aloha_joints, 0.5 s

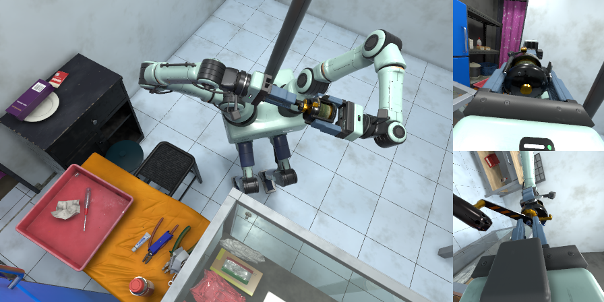R joints -75 -47 -17 114 -12 46 -101, 189 -99 518, 42 88 -22, 27 11 96, 19. L joints -9 6 9 95 77 96 78, 235 -28 511, -42 -88 21, -90 44 4, 76. Torso joints 153. Camera 632 -415 1158, -45 15 -88, 24 97 4
[-0.166, 0.111, 0.157, 1.661, 1.338, 1.684, 1.363, 0.81, -1.310, -0.819, -0.301, 1.982, -0.202, 0.811, -1.768, 0.20, 0.153]

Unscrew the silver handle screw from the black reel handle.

[-0.166, 0.111, 0.158, 1.664, 1.344, 1.684, 1.363, 0.39, -1.048, -0.765, -0.260, 1.992, 0.128, 0.788, -1.154, 0.20, 0.153]
